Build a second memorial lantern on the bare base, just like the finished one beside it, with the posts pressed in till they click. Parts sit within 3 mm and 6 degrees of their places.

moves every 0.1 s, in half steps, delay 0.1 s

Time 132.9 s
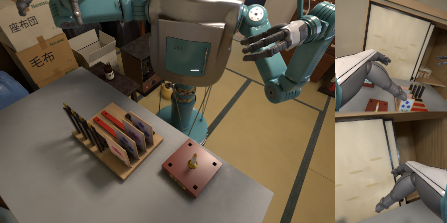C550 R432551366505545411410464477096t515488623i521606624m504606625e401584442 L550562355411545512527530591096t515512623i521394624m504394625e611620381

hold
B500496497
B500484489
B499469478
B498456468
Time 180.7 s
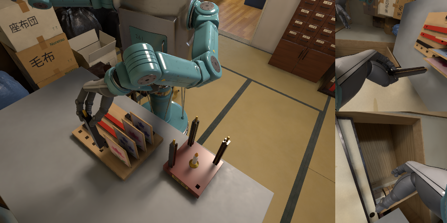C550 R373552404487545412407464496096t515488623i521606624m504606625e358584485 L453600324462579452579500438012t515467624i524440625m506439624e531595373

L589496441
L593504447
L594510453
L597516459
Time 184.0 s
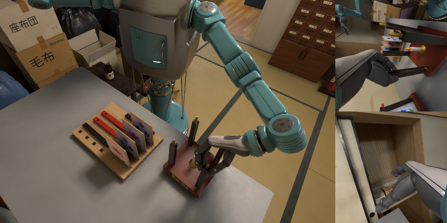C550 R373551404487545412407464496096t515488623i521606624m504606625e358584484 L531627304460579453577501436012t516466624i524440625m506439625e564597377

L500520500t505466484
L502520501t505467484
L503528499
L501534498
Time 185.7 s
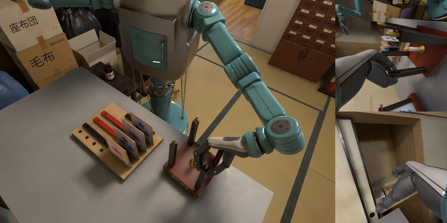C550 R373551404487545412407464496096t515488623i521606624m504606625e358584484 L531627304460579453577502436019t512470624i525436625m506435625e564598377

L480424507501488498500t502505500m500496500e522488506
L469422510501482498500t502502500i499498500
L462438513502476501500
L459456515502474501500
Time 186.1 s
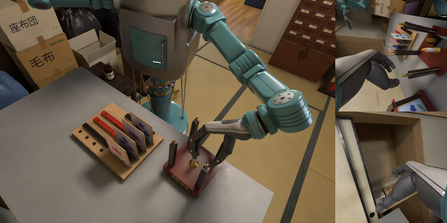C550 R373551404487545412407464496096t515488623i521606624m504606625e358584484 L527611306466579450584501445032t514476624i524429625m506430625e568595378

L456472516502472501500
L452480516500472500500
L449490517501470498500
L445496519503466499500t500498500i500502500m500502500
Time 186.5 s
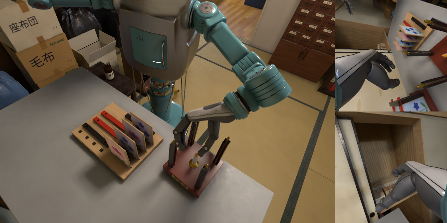C550 R373551404487545412407464496096t515488623i521606624m504606625e358584484 L517605309478580444593500464032t515477624i524429625m506430625e573598380

L442500520502464501500t500496500i500504500m500504500
L442506520502464501500i500504500m500504500
L441510519500464500500t500497500i500505500m500504500
L441514519500464500500t500497500i500504500m500504500
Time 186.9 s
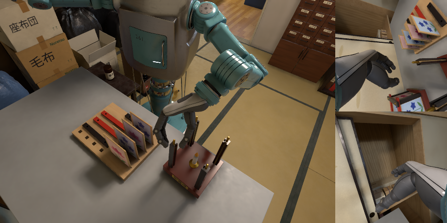C550 R373551404487545412407464496096t515488623i521606624m504606625e358584484 L506606313494581441599500490025t515473624i524433625m506434625e573601381

L441516519503462499500i500503500
L441518519503462499500t500501500i499500500m500499500
L439522518501464498500t501493499i499504499m500503499
L439524518500464500500t500500501i500501500m500501500
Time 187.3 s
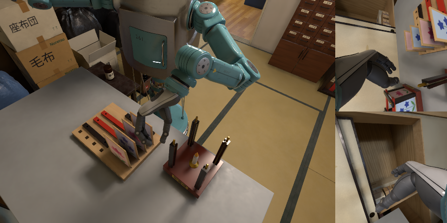C550 R373551404487545412407464496096t515488623i521606624m504606625e358584484 L494609317511581442598499517021t515472624i523436625m506436625e566603379

L442526517500462500500t501495499i500503499m500502499
L442528517500462500500t501485495i499508498m500507497
L442528517501462498500t500501501i501499501m500499501
L442530517501462498500t499505502i501496501
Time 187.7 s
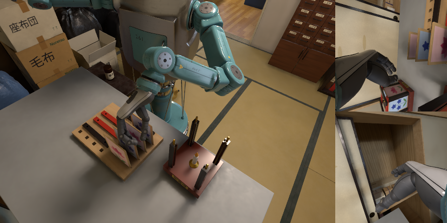C550 R373551404487545412407464496096t515488623i521606624m504606625e358584484 L481615321527581448590499544004t516461622i523442624m506441623e553606376

L442532517500464500500
L442534517500464500500
L444534516501464498500
L450532515501468498500
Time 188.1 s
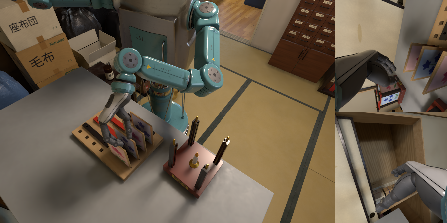C550 R373551404487545412407464496096t515488623i521606624m504606625e358584484 L470622325540581458574498567017t515469624i524437625m506437625e536608376

L461526512500476500500
L473518507500484500500
L486510504500492500500
hold
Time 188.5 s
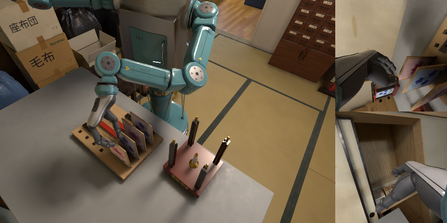C550 R373551404487545412407464496096t515488623i521606624m504606625e358584484 L462627327547581465562497578017t515469624i524437625m506437625e522608378

hold
hold
L500520500500500500500e506504501
L500540500t500496500i500502500m500503500e507514504
L500544500t500494500i500504500m500505500e506518506
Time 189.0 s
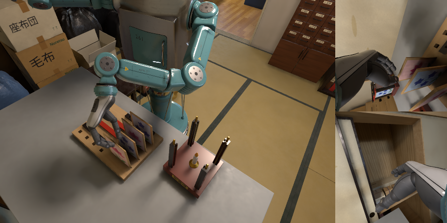C550 R373551404487545412407464496096t515488623i521606624m504606625e358584484 L462629327547581465562497578017t515469624i524437625m506437625e522609378

L500534500i500504500m500505500
L500520500t500495500i500504500m500505500
Lt500495500i500504500m500505500
Lt500495500i500504500m500505500
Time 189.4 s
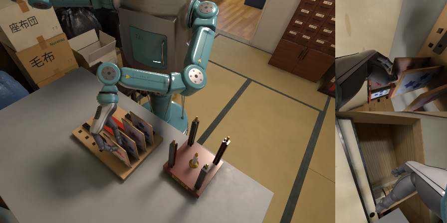C550 R373552404487545412407464496096t515488623i521606624m504606625e358584485 L462636327547581465562497578006t515463625i524441625m506443626e523612379

Lt500498500i500505500
Lt500500499i500505500m500500499
Lt500496499i500501500m500502499
Lt501489497i499502499m500504498
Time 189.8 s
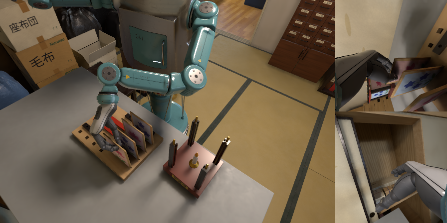C550 R373551404487545412407464496096t515488623i521606624m504606625e358584485 L462636327547581465562497578002t515462625i524446626m506445626e523612379

Lt502484495i498504498m500507497
Lt502481493i498507497m499509496
hold
L500498500t502483494
L500486500
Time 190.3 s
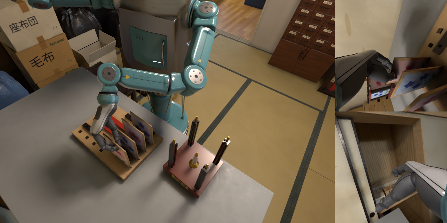C550 R373551404487545412407464496096t515488623i521606624m504606625e358584485 L462636327547581465562497578000t515460625i524446625m506446626e523612379

L500470500
L500452500
L504440498
L511426488
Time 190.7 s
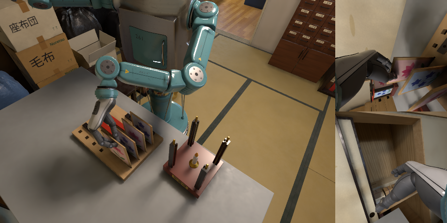C550 R373551404487545412407464496096t515488623i521606624m504606625e358584485 L462628327547581465562497578000t515459625i524445625m506446626e522609378

L522414478
L536412470
L547416462
L557424457497502501500
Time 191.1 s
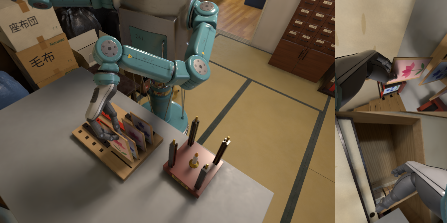C550 R373551404487545412407464496096t515488623i521606624m504606625e358584485 L468611322547581465562497578000t515459625i524445625m506446626e523600376

L566432457
L574440460e551466488
L580446465
L586452471500502500500
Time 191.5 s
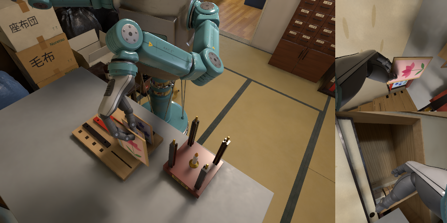C550 R373552404487545412407464496096t515488623i521606624m504606625e358584484 L483597313546581464563498578000t515459625i524445625m506446626e532592373

L591456478499502502500
L597462489499502502500
L599466497
L594474506t501484494i498508497m500510495
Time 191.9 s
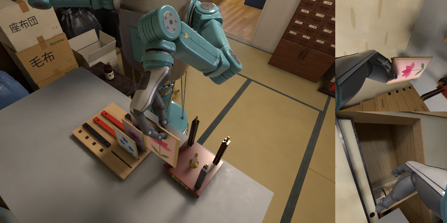C550 R373551404487545412407464496096t515488623i521606624m504606625e358584484 L502588309545581463564500577000t515459625i524445625m506446626e545589373

L584480511500502500500
L565486512
L545490510500500500500
L524496507
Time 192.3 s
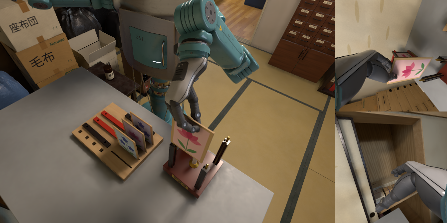C550 R373551404487545412407464496096t515488623i521606624m504606625e358584484 L519583312544581462565500576000t515459625i524445625m507446626e559590375

hold
hold
hold
L501500498500502500500
L501502498500504500500
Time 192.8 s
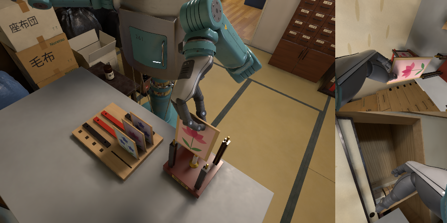C550 R373552404487545412407464496096t515488623i521606624m504606625e358584484 L520583312545581462565500576000t515459625i524445625m507446626e561590375

L500502500500504500500
L500504500500504500500
L500512500
L500524500
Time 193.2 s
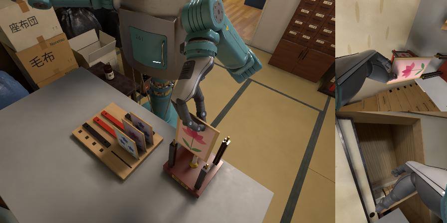C550 R373551404487545412407464496096t515488623i521606624m504606625e358584484 L521584312544581461567500574000t515459625i524445625m507446626e562590375

L500530500
L500532500
L500530500
L500528500
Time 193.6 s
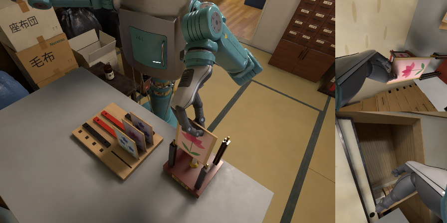C550 R373551404487545412407464496096t515488623i521606624m504606625e358584484 L521590312543581461567500574000t515459625i524445625m507446626e564594376

L500518500
hold
hold
L500520500
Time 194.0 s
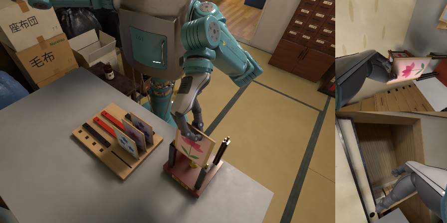C550 R373551404487545412407464496096t515488623i521606624m504606625e358584484 L521593312543581461567500574000t515459625i524445625m507446626e565596377

L500542500
L500556500e523524513
L500560500
L500562500
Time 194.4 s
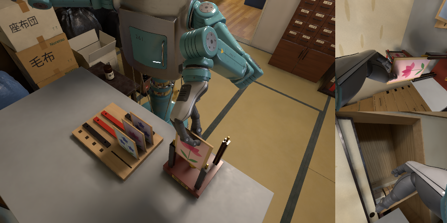C550 R373551404487545412407464496096t515488623i521606624m504606625e358584484 L521601312544581461567500574000t515459625i524445625m507446626e568599379

L500564500
L500564500
L500562500
L500560500
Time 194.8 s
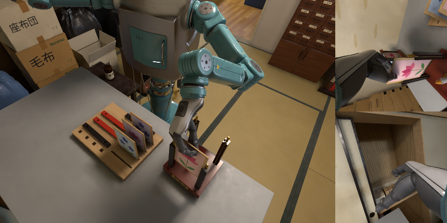C550 R373552404487545412407464496096t515488623i521606624m504606625e358584484 L521614312543581461567500574000t515459625i524445625m507446626e571605382

L500558500
L500548500
L500534500
L500518500
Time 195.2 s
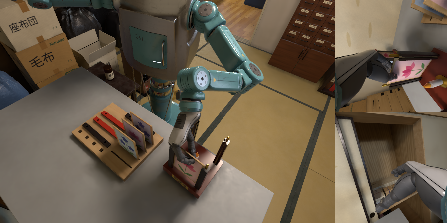C550 R373551404487545412407464496096t515488623i521606624m504606625e358584484 L521626312543581461567500574000t515459625i524445625m507446626e574610384

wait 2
Lt501492498i499503499m499505498
Lt500501500i500501500m500501500
Li500499500m500499500
Lt500501500i500498500m500498500
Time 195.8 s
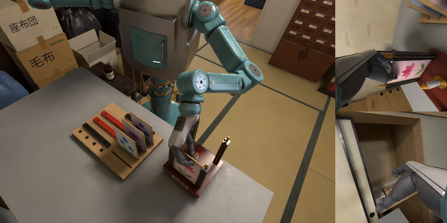C550 R373551404487545412407464496096t515488623i521606624m504606625e358584484 L520628312543581461567500574000t515461625i523445626m506446626e574611385

Lt500501500i500497500m500497500
Lt500502500i500497500m500497500
Lt500508500i500492500m500493500
Lt501507499i500494500
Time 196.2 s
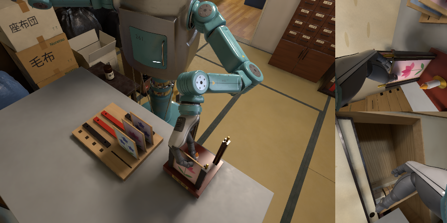C550 R373552404487545412407464496096t515488623i521606624m504606625e358584484 L521629312543581461567500574005t514463625i524442626m506443626e574611385

Li500497500m500496499
hold
Lt500501500
hold
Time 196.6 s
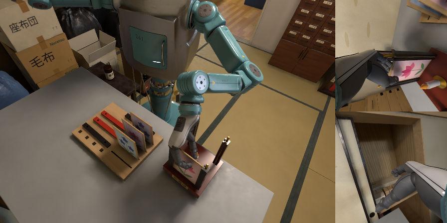C550 R373551404487545412407464496096t515488623i521606624m504606625e358584484 L521628312543581461567500574017t515469624i524437626m506437625e574611385

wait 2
L500492500
L500478500
L496464500
L491458499
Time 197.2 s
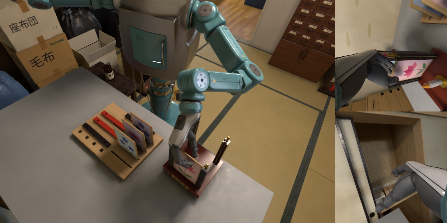C550 R373551404487545412407464496096t515488623i521606624m504606625e358584484 L521625312543581461567500574018t515470624i524437626m506437625e574610384

L478458499
L464460498
L445468499502498501500
L426478501
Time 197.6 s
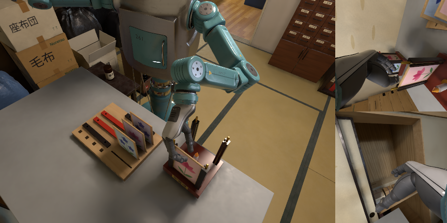C550 R373551404487545412407464496096t515488623i521606624m504606625e358584484 L515617312543581461567500574018t515470624i524437626m506437625e568607381

L410492508502496501500
L405504517503496502500
L406514527503496502500e428498489
L410522536502496501500
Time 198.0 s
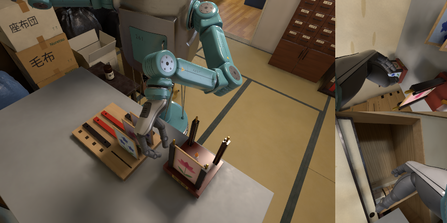C550 R373552404487545412407464496096t515488623i521606624m504606625e358584484 L496616314543583464565499576018t515470624i524437626m506437625e552606376

L416526546502496501500
L420530555503498502500
L429532559502498504500
L438532559502498504500
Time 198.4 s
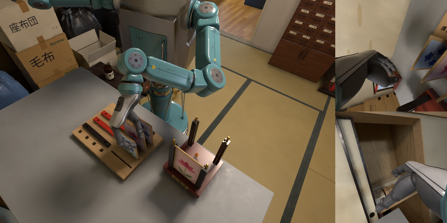C550 R373552404487545412407464496096t515488623i521606624m504606625e358584484 L478622324543584467563498577018t515470624i524437626m506437625e538608376

L453526554502498501500
L467520541502498501500
L481512526502498501500
hold
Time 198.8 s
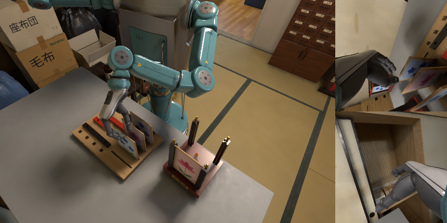C550 R373551404487545412407464496096t515488623i521606624m504606625e358584484 L469627335543585468562498578018t515470624i524437626m506437625e530612378

L499502502
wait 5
L501500498
hold
hold
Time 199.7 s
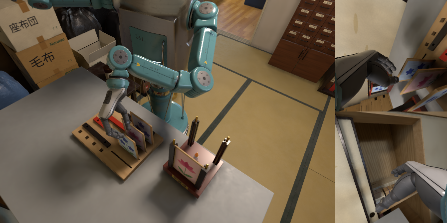C550 R373552404487545412407464496096t515488623i521606624m504606625e358584484 L468627335543585469562498579018t515470624i524437626m506437625e529613378

hold
L500520500
L502540501t500497500i500503500m500502500
L502544501t500495500i500505500m500504500
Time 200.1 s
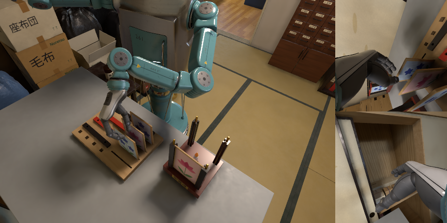C550 R373551404487545412407464496096t515488623i521606624m504606625e358584484 L468630335543585469562498579018t515470624i524437626m506437625e529613378

L500532500t500495500i500506500m500504500
L498518499t500495500i500506500m500504500
L500506500t500495500i500506500m500504500
Lt500495500i500506500m500504500
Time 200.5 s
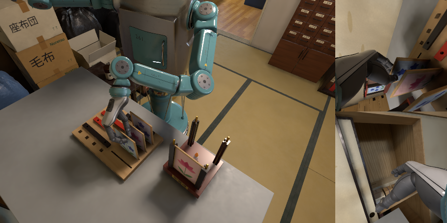C550 R373551404487545412407464496096t515488623i521606624m504606625e358584484 L469636335543585469562498579006t515464625i524444626m506442625e531617380

L500500500t500495500m500505500
Lt500500499i500501499m500505500
Lt500498499i500502499m500502500
Lt501490497i499506498m500501499
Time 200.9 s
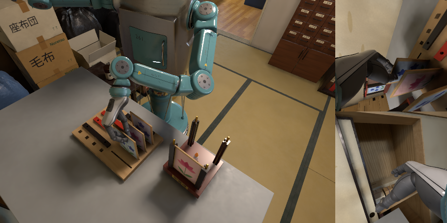C550 R373551404487545412407464496096t515488623i521606624m504606625e358584484 L469636335543585469562498579002t515463625i524447626m506447626e531617380

Lt501484495i498509497m499503497
Lt502481493i497511496m499506496
hold
L500498500
L500486500
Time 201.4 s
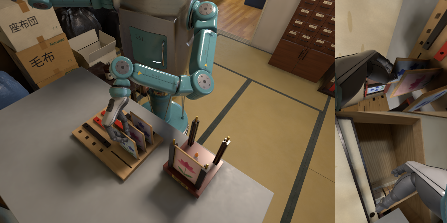C550 R373552404487545412407464496096t515488623i521606624m504606625e358584484 L469636335543585469562498579000t515461624i525447626m506446625e531617380

L500468500
L500450500
L500436500e489460487
L500418500
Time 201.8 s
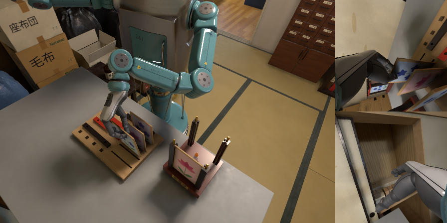C550 R373551404487545412407464496096t515488623i521606624m504606625e358584484 L469628335543585469562498579000t515461624i525448626m506446625e530614379

L503402499501502498500
L509394501500508500500
L518396501500516500500
L528404500500526500500
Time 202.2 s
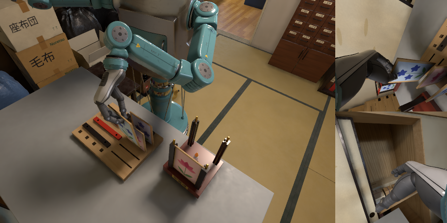C550 R373552404487545412407464496096t515488623i521606624m504606625e358584484 L470607335541585467565498576000t515461624i525448626m506446625e527603376

L535414499500532500500
L539432500499534502500e553462489
L539448500499536502500e565468491
L540460498502536501500e560480495
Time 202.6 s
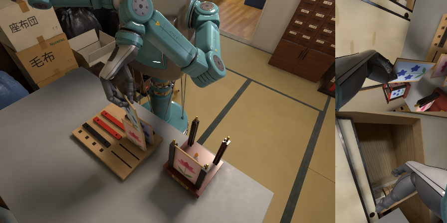C550 R373552404487545412407464496096t515488623i521606624m504606625e358584484 L477590335532585458581498559000t515461624i525448626m506446625e534594373

L539470500502534501500e551492499
L538476499501534503500
L540480498500536500500
L540484498500536500500
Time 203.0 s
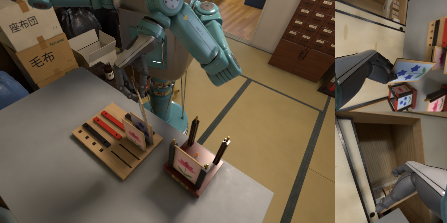C550 R373551404487545412407464496096t515488623i521606624m504606625e358584484 L485584334519585451594499535000t515461624i525448626m506446625e546592373

L540486498502536501500
L541490496502536501500
L543492497499536502500
L542494499500536500500
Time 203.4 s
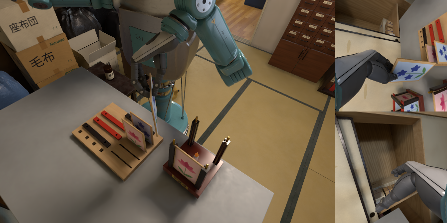C550 R373552404487545412407464496096t515488623i521606624m504606625e358584484 L493581334505585448600499509000t515461624i525448626m506446625e555593374

L540498498500536500500
L541498496500538500500
L542500494500538500500
L541502496500536500500
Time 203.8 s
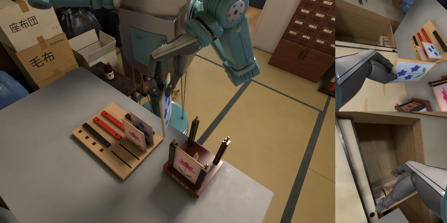C550 R373552404487545412407464496096t515488623i521606624m504606625e358584484 L501581333490585449598500481000t515461624i525448626m506446625e562594376

L541504496500536500500e524494507
L540506498500536500500e527488509
L541504496500536500500e527480509
L539506497500536500500e523480509
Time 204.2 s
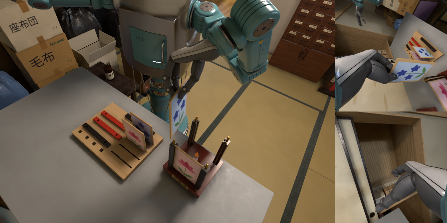C550 R373551404487545412407464496096t515488623i521606624m504606625e358584484 L510581333476585453589500455000t515461624i525448626m506446625e567593377

L534508497500532500500e516480505
L527508497500524500500e511486504
L520504498500516500500e504488500
L510502499500510500500e503494502
